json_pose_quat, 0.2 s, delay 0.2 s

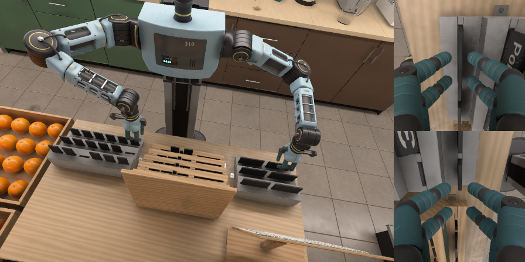R 335 -156 929, 0 1 -100, -100 6 0, 20, tips 19 -18 131, 19 18 131, -19 17 131, -19 -18 131. L 376 506 896, 0 0 -100, 100 -7 0, 19, tips 19 18 131, 19 -17 131, -19 -17 131, -19 17 131. Base. Camera 858 75 1754, -58 3 -82, -8 99 9
{"right": {"position": [0.335, -0.156, 0.929], "rotation": [0.003, -0.686, 0.728, 0.004], "gripper": 0.020, "thumb": [0.019, -0.018, 0.131], "index": [0.019, 0.018, 0.131], "middle": [-0.019, 0.017, 0.131], "ring": [-0.019, -0.018, 0.131]}, "left": {"position": [0.376, 0.506, 0.896], "rotation": [0.000, -0.730, -0.683, 0.001], "gripper": 0.019, "thumb": [0.019, 0.018, 0.131], "index": [0.019, -0.017, 0.131], "middle": [-0.019, -0.017, 0.131], "ring": [-0.019, 0.017, 0.131]}, "base": [0.000, 0.000, 0.000]}

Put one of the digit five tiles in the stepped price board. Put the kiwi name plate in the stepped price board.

{"right": {"position": [0.332, -0.175, 0.890], "rotation": [-0.001, -0.686, 0.728, 0.002], "middle": [-0.019, 0.018, 0.131]}, "left": {"position": [0.376, 0.506, 0.890], "rotation": [0.001, -0.730, -0.683, 0.000], "gripper": 0.020, "index": [0.019, -0.018, 0.131], "middle": [-0.019, -0.018, 0.131], "ring": [-0.019, 0.018, 0.131]}}
